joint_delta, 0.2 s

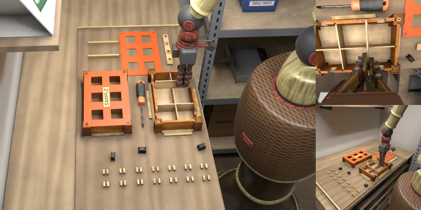R joints 41 1 37 117 0 26 -18, 325 -256 91, 0 0 -100, -40 -92 0, 3. Torso joints 298. Base. Camera 978 623 1208, -35 -55 -75, -87 48 5

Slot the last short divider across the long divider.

R500502501499500499500497 B500500500
